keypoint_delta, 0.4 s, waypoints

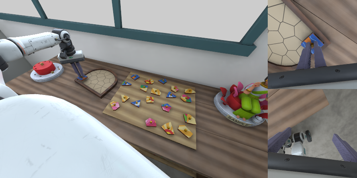R 443 310 -89, 0 100 0, 49 0 -87, 128. L -369 443 542, 0 100 0, -95 0 -32, 10. Base. Head 36 47. Camera 495, 0 73 68, 100 0 0

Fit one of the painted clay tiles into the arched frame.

L498513499505500502496500499 B500500500 E500500
